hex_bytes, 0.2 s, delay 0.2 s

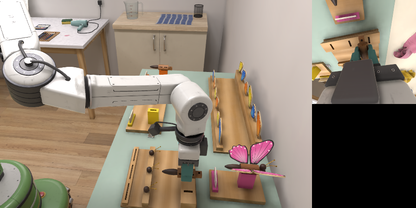R 74 548 478, 0 100 -1, -9 -1 -100, 26. Base. Camera 638, -1 56 83, 100 2 0

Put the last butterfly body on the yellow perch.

71E5D2797800800800FD2800800800
